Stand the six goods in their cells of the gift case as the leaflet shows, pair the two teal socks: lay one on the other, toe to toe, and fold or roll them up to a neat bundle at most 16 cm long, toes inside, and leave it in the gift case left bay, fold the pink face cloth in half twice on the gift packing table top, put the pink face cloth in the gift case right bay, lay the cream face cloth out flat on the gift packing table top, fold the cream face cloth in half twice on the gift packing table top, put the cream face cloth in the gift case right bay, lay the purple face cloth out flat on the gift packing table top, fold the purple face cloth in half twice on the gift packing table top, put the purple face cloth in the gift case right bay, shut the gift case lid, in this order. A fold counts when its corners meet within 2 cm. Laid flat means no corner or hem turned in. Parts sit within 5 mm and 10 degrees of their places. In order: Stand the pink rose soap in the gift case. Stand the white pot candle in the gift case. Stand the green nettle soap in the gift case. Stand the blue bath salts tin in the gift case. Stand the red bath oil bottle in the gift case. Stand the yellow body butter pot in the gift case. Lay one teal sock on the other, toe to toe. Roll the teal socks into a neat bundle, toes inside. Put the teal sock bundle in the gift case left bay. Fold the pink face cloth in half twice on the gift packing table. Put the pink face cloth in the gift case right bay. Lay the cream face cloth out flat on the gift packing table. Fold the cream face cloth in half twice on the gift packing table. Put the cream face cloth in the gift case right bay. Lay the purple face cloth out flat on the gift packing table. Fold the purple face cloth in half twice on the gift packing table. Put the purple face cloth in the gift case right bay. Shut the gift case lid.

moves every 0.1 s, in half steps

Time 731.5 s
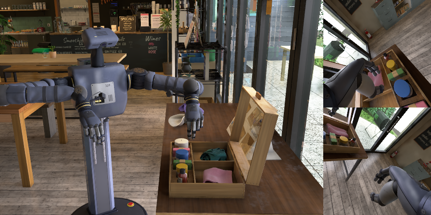C517 R431633568504600497558495419034t515522624i523571625m506571625r490540566l478540559e335582572 L530635586500600500497500600033t515477624i523429625m506429625r490460566l479461559e544607687

R546506526503514503500 L455502507501534501500
R546508526503514503500 L455504507500536500500
R546508526503516503500 L458504507500534500500
R542504522503514503500 L463502507500530500500
R532502519503510503500e554490495 L472502507500524500500
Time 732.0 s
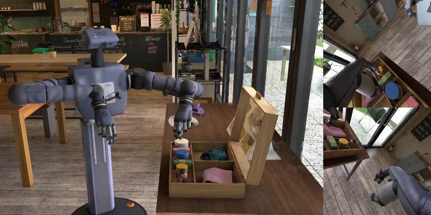C517 R442635574501600499547499412034t515522624i523571625m506571625r490540566l478540559e356581567 L519635588501600500526500597033t515477624i523429625m506429625r490460566l479461559e544608686

R522502512501508501500e535490497 L479502505500516500500
R513502507 L485500502501510501500
R504502504500502500500
L499500499499502501500
L500500500
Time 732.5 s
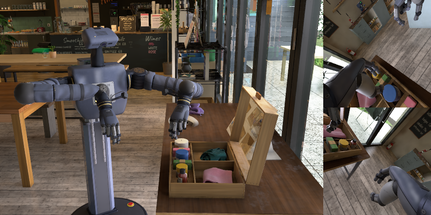C517 R446636576500600500543500410034t515522624i523571625m506571625r490540566l478540559e361580567 L515636589500600500537500593033t515477624i523429625m506429625r490460566l479461559e544609685

L499500501500500500500
hold
L500500500 B500500503
B500500510
B500500517
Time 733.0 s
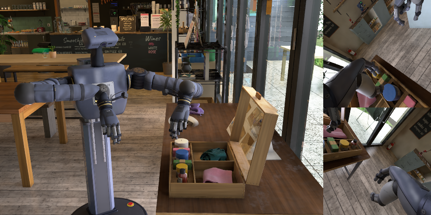C517 R447636577500600500544500410034t515522624i523571625m506571625r490540566l478540559e363580566 L516636590500600500536500593033t515477624i523429625m506429625r490460566l479461559e544609687

B500500524
R503498503 B500500531
L501498501 B500500538
B500500544
R501500501 L501500501 B500500549
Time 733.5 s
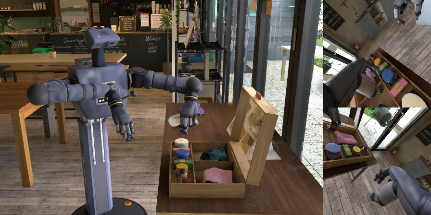C517 R461636583500600500555500416034t515522624i523571625m506571625r490540566l478540559e379579562 L527636605500600500524500597033t515477624i523429625m506429625r490460566l479461559e543609704

B500500555
L501500502 B500500560
B500500565
B500500569
L499500503 B500500573
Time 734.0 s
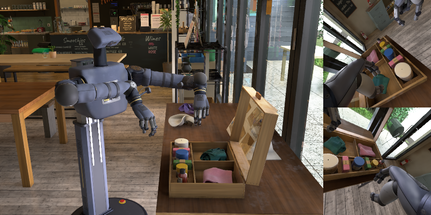C517 R485636599500600500573500431034t515522624i523571625m506571625r490540566l478540559e409580559 L544636635500600500501500600033t515477624i523429625m506429625r490460566l479461559e536609735

R501500502 B500500576
B500500579
B500500581
L500498500500498500500 B500500583
B500500584
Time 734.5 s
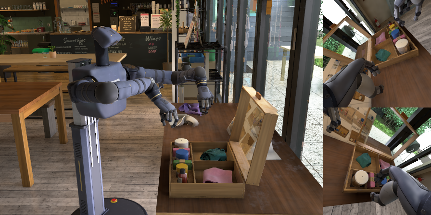C517 R508636626500600500590500456034t515522624i523571625m506571625r490540566l478540559e448580566 L554636679500600500471500596033t515477624i523429625m506429625r490460566l479461559e517609772

B500500584
L498500500 B500500584
B500500584
B500500583
B500500581
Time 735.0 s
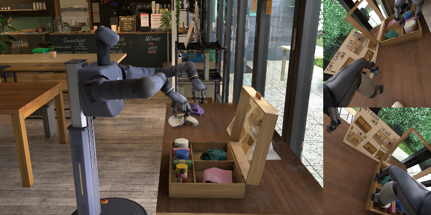C517 R523636662500600500599500486034t515522624i523571625m506571625r490540566l478540559e485580585 L550636726500600500442500581033t515477624i523429625m506429625r490460566l479461559e485609803

B500500578
B500500575
B500500571
B500500567
B500500563
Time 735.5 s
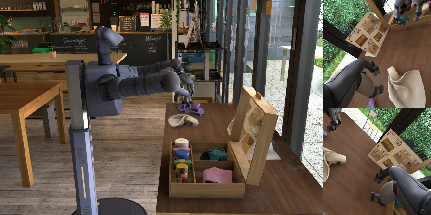C517 R526636692500600500599500512034t515522624i523571625m506571625r490540566l478540559e511580611 L536636761500600500423500564033t515477624i523429625m506429625r490460566l479461559e451609820

B500500558
R501500498 B500500553
B500500547
B500500540
R499500497 L502500497 B500500534
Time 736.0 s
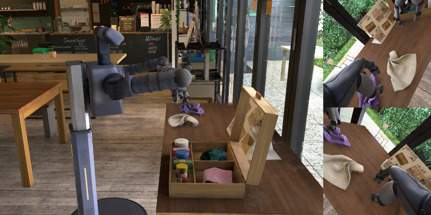C517 R523636718500600500595500533034t515522624i523571625m506571625r490540566l478540559e524580633 L518636788500600500411500546033t515477624i523429625m506429625r490460566l479461559e425609826

B500500528
L501498498500502500500 B500500521
B500500514
R500498497 L501500498 B500500507
hold
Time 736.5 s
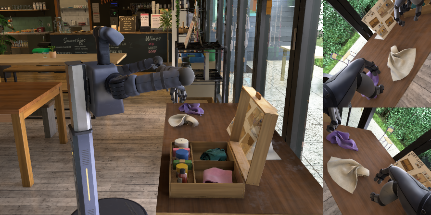C517 R521636726500600500592500539034t515522624i523571625m506571625r490540566l478540559e528580641 L511636795500600500409500540033t515477624i523429625m506429625r490460566l479461559e416609827

R501500498
hold
hold
L500502500
R497508503 L501508498500502500500
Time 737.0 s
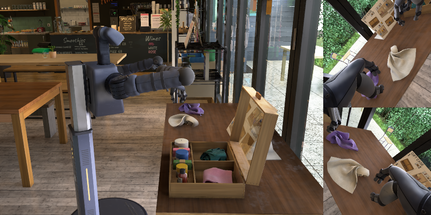C517 R521636726500600500592500539034t515522624i523571625m506571625r490540566l478540559e528580641 L511636795500600500409500541033t515477624i523429625m506429625r490460566l479461559e416609827

R495520506501500498500 L502518494498504499500
R492534512 L505534491498508499500
R490544518500498497500 L506546490500510497500
R488556524501498496500 L508556488498512496500
R486564525504498495500 L507564485497514495500
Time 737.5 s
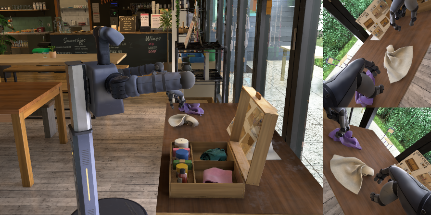C517 R519648731503600501591497540034t515522624i523571625m506571625r490540566l478540559e529585647 L513648792502600498413503549033t515477624i523429625m506429625r490460566l479461559e416614826

R486566525504498495500e502532538 L509568484497514495500
R486566525501498496500 L510568482498514496500
R485566524501498496500 L509568484498514496500
R485568524504498495500 L507568485498514496500
R489568519 L508566488498512496500
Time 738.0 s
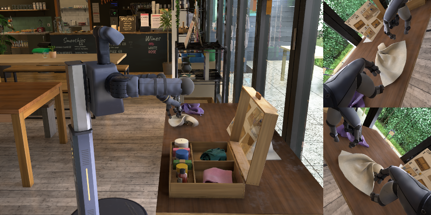C517 R515666737507600503590493542034t515522624i523571625m506571625r490540566l478540559e528596657 L515666788506600496420507560033t515477624i523429625m506429625r490460566l479461559e417623823

R491568513501500498500e495540525 L505566491498508499500
R495560506e494532519 L502558494
R499548502 L500548497
R500532500501500498500 L500532500500500497500
R498520499 L498520499
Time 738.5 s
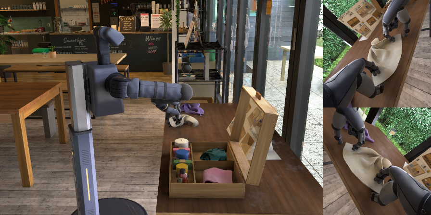C517 R514679739507600504590492542034t515522624i523571625m506571625r490540566l478540559e527605661 L516679787506600495422508562033t515477624i523429625m506429625r490460566l479461559e418629820

R498510499 L500508500
hold
hold
R504500501t500504500i500497500m500496500 L501502498t500496500i500504500m500504500
R506500502500500497500i500496500m500495500 L504502498498500499500t500495500m500505500
R506500502501500496500t500504500i500496500m500495500 L505500497497500497500i500504500m500505500
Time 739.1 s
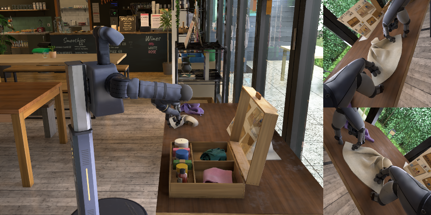C517 R515680739508600504590491542029t515525624i523569625m506568625r490540566l478540559e527606661 L516680787507600494422509562029t515475624i523432625m506431625r490460566l479461559e418630820

R506500502503500497500t500504500i500496500m500495500 L505500494497500497500t500496500i500505500m500505500
R506498502i500496500m500495500 L505500494t500496500m500505500
R506498502501500498500t500503500i500496500m500495500 L505500497500500497500t500496500i500505500m500505500
R507498504t500503500i500496500m500495500 L505500497t500496500i500505500m500505500
R507498504500500500500t500504500i500496500m500495500 L505498497502500501500t500496500i500505500m500505500
